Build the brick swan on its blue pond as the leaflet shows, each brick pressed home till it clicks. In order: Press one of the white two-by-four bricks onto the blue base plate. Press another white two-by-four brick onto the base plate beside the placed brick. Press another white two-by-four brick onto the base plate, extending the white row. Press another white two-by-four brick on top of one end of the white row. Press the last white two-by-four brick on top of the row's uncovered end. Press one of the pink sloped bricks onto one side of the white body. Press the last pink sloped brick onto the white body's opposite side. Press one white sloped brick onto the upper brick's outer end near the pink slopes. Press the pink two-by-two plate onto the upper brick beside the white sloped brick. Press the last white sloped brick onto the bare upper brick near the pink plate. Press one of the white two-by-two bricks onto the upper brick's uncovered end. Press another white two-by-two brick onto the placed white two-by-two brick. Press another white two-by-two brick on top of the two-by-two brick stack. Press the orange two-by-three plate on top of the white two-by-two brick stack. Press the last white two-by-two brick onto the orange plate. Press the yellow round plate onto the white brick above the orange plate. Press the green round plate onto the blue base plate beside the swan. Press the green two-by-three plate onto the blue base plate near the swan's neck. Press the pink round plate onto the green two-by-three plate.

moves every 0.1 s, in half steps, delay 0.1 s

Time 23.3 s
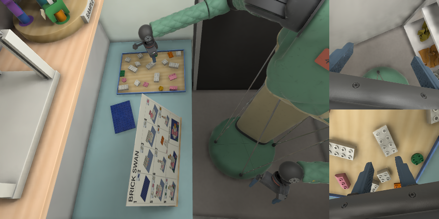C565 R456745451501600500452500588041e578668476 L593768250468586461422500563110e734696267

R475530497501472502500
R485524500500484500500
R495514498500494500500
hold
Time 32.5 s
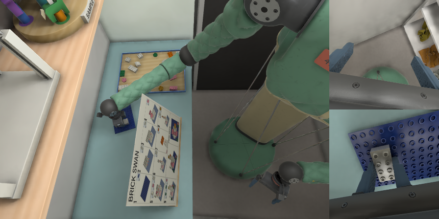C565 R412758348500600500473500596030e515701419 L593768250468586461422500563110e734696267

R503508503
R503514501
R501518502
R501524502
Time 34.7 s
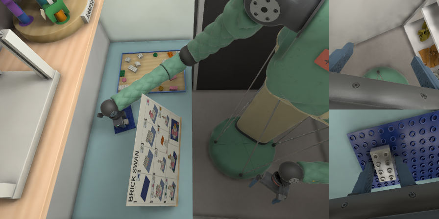C565 R412759348501600500473500596040e515701419 L593768250468586461422500563110e734696267

R501484502
R504468505
R515464528500504500500
R530470559500508500500
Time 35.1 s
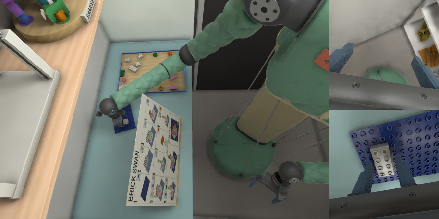C565 R412755349501600500473500596040e515701420 L593768250468586461422500563110e734696267

R546478585500510500500
R554484593500510500533
R559488599500512500500
R561490601500514500500
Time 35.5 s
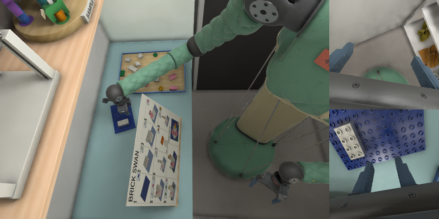C565 R422750367500600500480500598040e525699432 L593768250468586461422500563110e734696267

R563494595500514500500
R567494594500512500500
R568494596500512500500
R567496594500512500500
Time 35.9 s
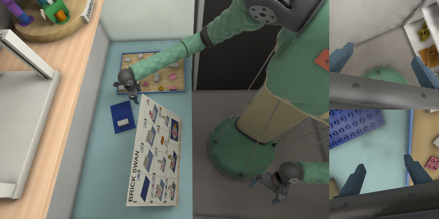C565 R435748387500600500490500599073e543696445 L593768250468586461422500563110e734696267

R568500596502514499500
R568500596502514499500e592482532
R568502596500512500500
R566502592500512500500
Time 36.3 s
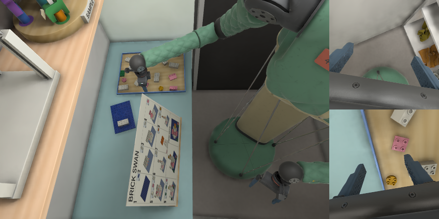C565 R449748407500600500499500600073e562692453 L593768250468586461422500563110e734696267

R558506582501512502500
R549510569501510502500
R534516547502506499500
R518518525
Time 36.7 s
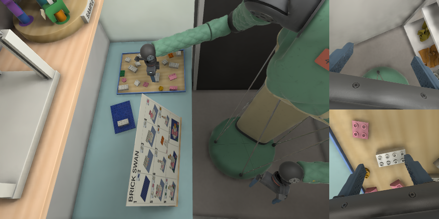C565 R460749424499600500507500600073e580687458 L593768250468586461422499563110e734696267

R509514512
R503506503
hold
hold
hold
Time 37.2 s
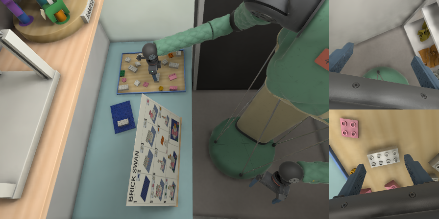C565 R462751426500600500507500600073e582686458 L593768250468586461422500563110e734696267

hold
R499502496
hold
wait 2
R503514501
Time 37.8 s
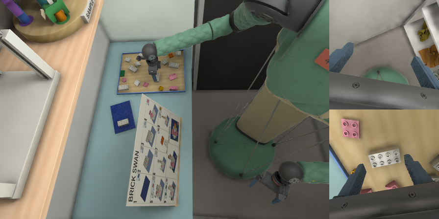C565 R461751425500600501507499600073e582687458 L593768250468586461422500563110e734696267

R503524501498502501500
R503532501
R500532500
R500526500
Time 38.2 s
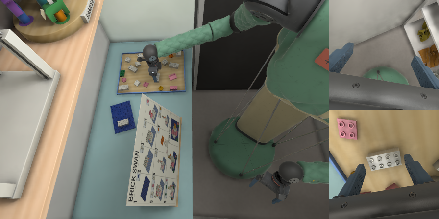C565 R462755426500600500508500600073e582688457 L593768250468586461422500563110e734696267

R500520500
R500512500
hold
hold
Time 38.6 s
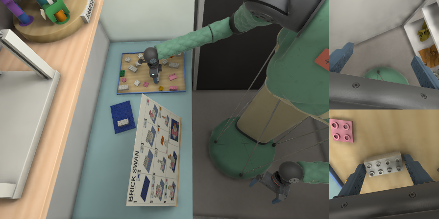C565 R462759426500600500508500600073e582689456 L593768250468586461422500563110e734696267

R502500499500500500460
R502500499500500500460
R500502500500500500460
R500502500500500500490
R500502500500500500490
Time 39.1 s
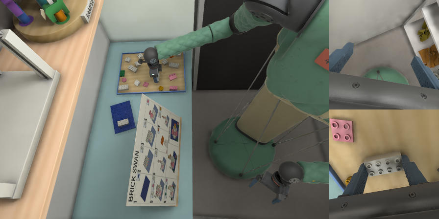C565 R462759426500600500508500600062e582689456 L593768250468586461422500563110e734696267

R502502499500500500490
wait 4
R500502500
hold
hold
R499486498
R495472493500502500500
R481468473500512500500
